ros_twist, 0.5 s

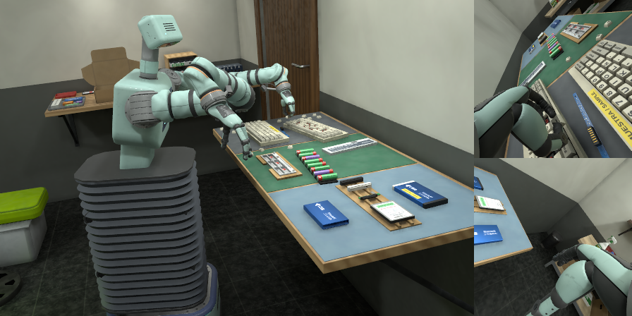R 380 -590 1052, 0 0 -100, 60 -80 0, 81, tips 13 -10 103, 18 89 104, 3 90 105. L 603 257 884, -1 0 -100, -43 90 0, 5, tips 15 -25 91, 15 -49 92, 5 -37 55. Base. Camera 405 -1626 1413, -2 94 -35, 100 -1 -9

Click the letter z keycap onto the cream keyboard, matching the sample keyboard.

right_twist: {linear: {x: 0.000, y: 0.000, z: 0.000}, angular: {x: 0.00, y: 0.00, z: 0.00}}
right_gripper: {position: 0.081}
right_thumb: {thumb_x: 0.000, thumb_y: 0.000, thumb_z: 0.000}
right_index: {index_x: 0.000, index_y: 0.000, index_z: 0.000}
right_middle: {middle_x: 0.000, middle_y: 0.000, middle_z: 0.000}
left_twist: {linear: {x: 0.061, y: 0.044, z: -0.052}, angular: {x: 0.00, y: 0.01, z: 0.06}}
left_gripper: {position: 0.000}
left_thumb: {thumb_x: 0.000, thumb_y: 0.000, thumb_z: 0.000}
left_index: {index_x: 0.000, index_y: 0.000, index_z: 0.000}
left_middle: {middle_x: 0.000, middle_y: 0.000, middle_z: 0.000}
cmd_vel: {linear: {x: 0.000, y: 0.000}, angular: {z: 0.000}}
